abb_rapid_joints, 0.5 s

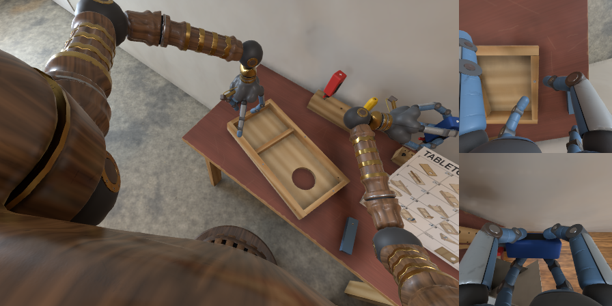R joints 38 31 -65 81 -63 -101 130, 754 -467 245, 26 -97 -1, -68 -19 71, 56, tips 0 -38 177, 36 -1 177, -2 38 177, -38 1 177. L joints 42 82 -114 96 79 -67 -19, 673 210 98, 0 0 -100, -23 97 0, 50, tips 0 35 179, 143 0 160, 0 -35 179, -142 0 161. Torso joints 453. Base. Camera 96 26 876, 41 18 -90, 41 -91 0
T_ROB_R: MoveAbsJ [37.7,30.6,-64.9,81.1,-63.1,-101.1,130.1], vmax, fine, tool0;
T_ROB_R: g_MoveTo 56.4;
T_ROB_R: Set_thumb [0.0,-38.2,177.1];
T_ROB_R: Set_index [36.1,-0.8,176.8];
T_ROB_R: Set_middle [-2.5,37.9,177.1];
T_ROB_R: Set_ring [-38.2,1.0,176.9];
T_ROB_L: MoveAbsJ [42.1,81.8,-113.9,95.9,78.5,-67.4,-19.1], vmax, fine, tool0;
T_ROB_L: g_MoveTo 49.7;
T_ROB_L: Set_thumb [0.0,34.7,178.9];
T_ROB_L: Set_index [143.5,-0.1,159.9];
T_ROB_L: Set_middle [0.1,-34.6,178.6];
T_ROB_L: Set_ring [-142.3,-0.1,160.9];
Set_torso [452.5];
Set_base [0.0,0.0,0.0];

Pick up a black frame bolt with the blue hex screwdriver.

T_ROB_R: MoveAbsJ [37.2,30.3,-64.5,80.0,-62.7,-100.8,131.0], vmax, fine, tool0;
T_ROB_R: g_MoveTo 41.3;
T_ROB_R: Set_thumb [-1.0,-13.3,164.2];
T_ROB_R: Set_index [5.1,15.2,159.8];
T_ROB_R: Set_middle [11.6,3.0,157.1];
T_ROB_R: Set_ring [-3.1,-11.0,156.8];
T_ROB_L: g_MoveTo 49.9;
T_ROB_L: Set_thumb [0.0,34.5,178.9];
T_ROB_L: Set_index [147.4,-0.1,156.0];
T_ROB_L: Set_middle [0.1,-34.8,178.5];
T_ROB_L: Set_ring [-146.0,-0.1,157.4];
